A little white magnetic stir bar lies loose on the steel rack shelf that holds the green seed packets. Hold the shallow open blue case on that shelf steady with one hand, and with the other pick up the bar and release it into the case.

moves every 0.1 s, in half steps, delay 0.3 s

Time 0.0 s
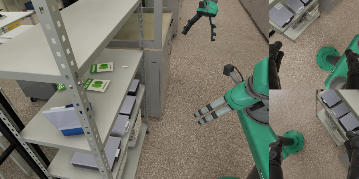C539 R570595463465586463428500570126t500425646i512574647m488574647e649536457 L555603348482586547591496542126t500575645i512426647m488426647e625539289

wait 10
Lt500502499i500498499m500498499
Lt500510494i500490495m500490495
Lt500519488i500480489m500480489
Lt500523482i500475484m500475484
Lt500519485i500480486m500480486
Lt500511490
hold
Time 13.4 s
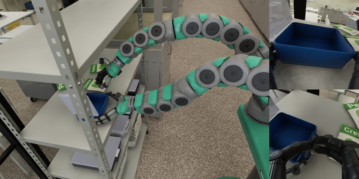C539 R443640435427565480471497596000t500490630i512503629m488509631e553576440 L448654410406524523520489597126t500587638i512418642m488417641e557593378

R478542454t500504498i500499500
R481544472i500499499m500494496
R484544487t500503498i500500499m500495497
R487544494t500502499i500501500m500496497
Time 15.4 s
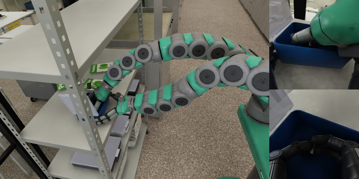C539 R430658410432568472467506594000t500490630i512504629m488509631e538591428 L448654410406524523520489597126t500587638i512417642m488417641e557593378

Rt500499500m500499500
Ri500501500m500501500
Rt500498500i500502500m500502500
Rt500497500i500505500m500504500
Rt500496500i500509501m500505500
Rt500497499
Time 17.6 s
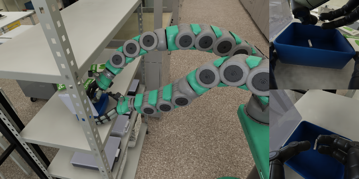C539 R435642412432568472467506594012t500485629i512514630m488514631e544581429 L448654410406524523520489597126t500587638i512417642m488417641e557593378

hold
hold
R504498501t500495500i500505500m500505500 Lt500495503i500503501m500505502
R507498503t500489501i500511500m500511500 Lt500499500i500500501m500500501
R515498507t500489501i500511500m500511500 Lt500501499i500499499m500499499
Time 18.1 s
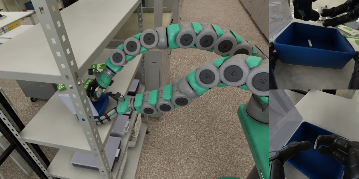C539 R436641412432568472466506594012t500485629i512514630m488514631e545580429 L448654410406524523520489597126t500587638i512417642m488417642e557593378

R524498509 Lt500502499i500498499m500499499
R531498512 Lt500502498i500499498m500499498
R536500513500500500500 Lt500503498i500498498m500497498
R536496516t500500499 L506498499t500509492i500489492m500489492
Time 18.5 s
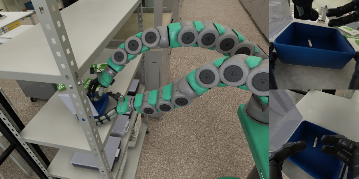C539 R438640413432568472467506594031t500475630i512523630m488523631e546579430 L448654410406524523520489597126t500588637i512415641m488415641e557593378

R537494517 L513496497t500512490i500485490m500485490
R536496516500500500500 L523492493t500509493m500488492
R534496515 L536488490498500499500t500504497
R537496514498498499500 L551484487498500496500
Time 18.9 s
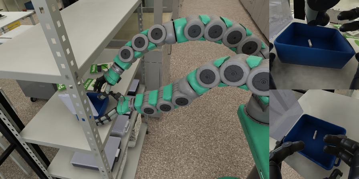C539 R445640416431567472467506594035t500474630i512525630m488525631e552574432 L449654410406524523521488597126t500594632i512410637m488410636e557593378

R537494514 L567484484499500494500
R534494515500500500500 L579484482498498493500
R534498515500500500500 L586484479496498489500e579456497
R536498516499500502500 L580484480496498489500e578458496
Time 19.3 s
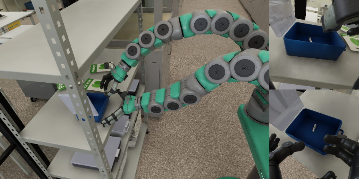C539 R453639420431566471466506594035t500474629i512525630m488525631e559570436 L458651407406525523521488597126t500601627i512401631m488401631e563588377

R536494516 L571490482496500489500e567466493
R533494514 L551492487498500490500
R527500511500500500500 L533494491
R519500508
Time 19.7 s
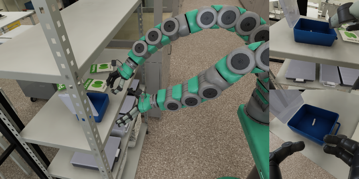C539 R460638423430565471466506594035t500474629i512525630m488525631e566568440 L475648403408531523520489597126t500600627i512401631m488401631e578580375

R512498504 L505500497
R506496502
R502498501
hold
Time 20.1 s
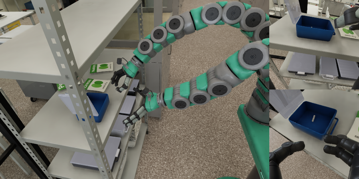C539 R466637425430565471466506594035t500474629i512525630m488525631e572566444 L481647402409534523520489597126t500600627i512401631m488401631e585576373

hold
hold
hold
hold
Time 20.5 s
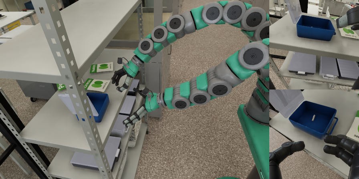C539 R466637425430565471466506594035t500474629i512525630m488525631e572565444 L481647402409535522520489597126t500600627i512401631m488401631e585576373

hold
hold
hold
hold
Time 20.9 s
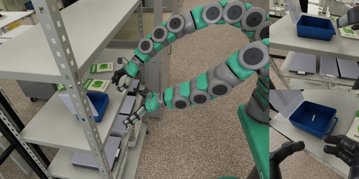C539 R466637425430565471466506594035t500474629i512525630m488525631e572565444 L481647402409535522520489597126t500600627i512401631m488401631e585576373

done
